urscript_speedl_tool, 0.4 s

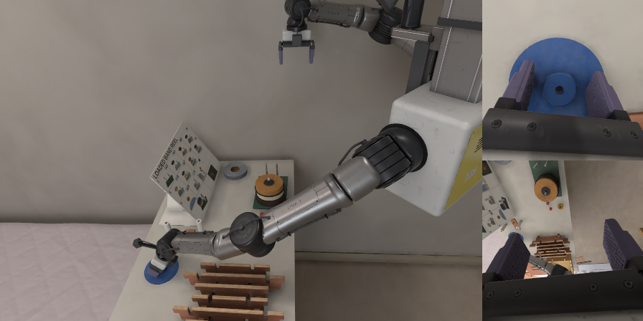R 149 413 1151, -5 100 -4, 99 5 -10, 94. L -420 961 729, -53 83 17, 30 0 95, 66. Base. Camera 987, -7 59 81, 99 12 0

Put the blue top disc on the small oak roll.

speedl(in_tool([0.000, 0.000, 0.000, 0.00, 0.00, 0.00]), a=5) # right
rq_move(0) # right
speedl(in_tool([0.000, 0.000, 0.000, 0.00, 0.00, 0.00]), a=5) # left
rq_move(177) # left
set_base([0.000, 0.000, 0.000])
